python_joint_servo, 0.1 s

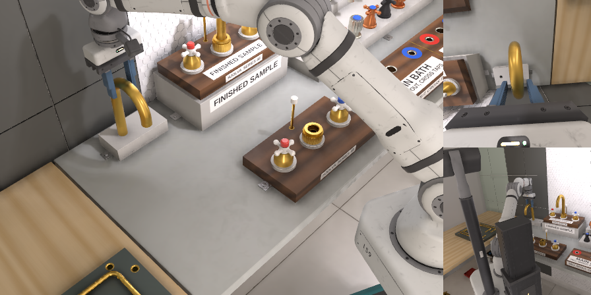R joints 45 46 55 0 80 21, 544 -484 198, 0 0 -100, 91 41 0, 41. Torso joints 433. Base. Camera 620 414 894, -22 -67 -71, -94 34 -3
arm.servo_j([0.786, 0.805, 0.953, 0.000, 1.389, 0.366])
arm.gripper.move(0.041)
torso.move(0.433)
base.move(0.000, 0.000, 0.000)

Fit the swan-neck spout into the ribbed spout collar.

arm.servo_j([0.786, 0.806, 0.949, 0.000, 1.392, 0.366])
arm.gripper.move(0.001)
